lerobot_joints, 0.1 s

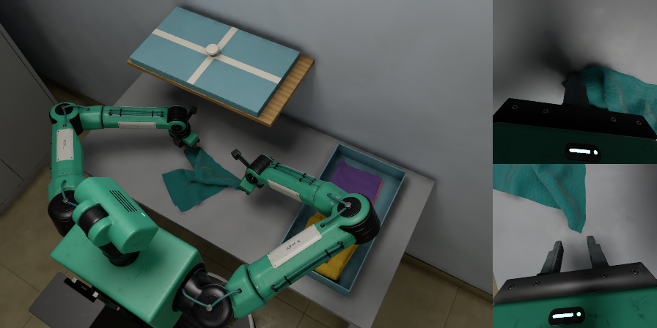R joints 110 33 -123 118 96 -39 -12, 504 -45 96, 8 41 -91, 100 -1 8, 41. L joints 78 51 -93 107 78 -80 -128, 558 257 13, 3 1 -100, -8 -100 -1, 0. Torso joints 584. Base. Camera -51 -509 1452, 39 32 -86, 52 -85 -8
{"right_j1.pos": 109.8, "right_j2.pos": 32.8, "right_j3.pos": -122.7, "right_j4.pos": 117.5, "right_j5.pos": 95.7, "right_j6.pos": -38.7, "right_j7.pos": -11.7, "right_grip.pos": 37, "left_j1.pos": 78.1, "left_j2.pos": 51.0, "left_j3.pos": -92.9, "left_j4.pos": 106.5, "left_j5.pos": 77.6, "left_j6.pos": -79.9, "left_j7.pos": -128.0, "left_grip.pos": 0, "t1.pos": 583.9, "forward.pos": 0.0, "left.pos": 0.0, "turn_left.pos": 0.0}

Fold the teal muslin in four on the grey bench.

{"right_j1.pos": 109.8, "right_j2.pos": 32.8, "right_j3.pos": -122.7, "right_j4.pos": 117.5, "right_j5.pos": 95.7, "right_j6.pos": -38.8, "right_j7.pos": -11.7, "right_grip.pos": 37, "left_j1.pos": 77.9, "left_j2.pos": 52.2, "left_j3.pos": -92.9, "left_j4.pos": 106.2, "left_j5.pos": 77.7, "left_j6.pos": -79.7, "left_j7.pos": -129.5, "left_grip.pos": 0, "t1.pos": 583.8, "forward.pos": 0.0, "left.pos": 0.0, "turn_left.pos": 0.0}
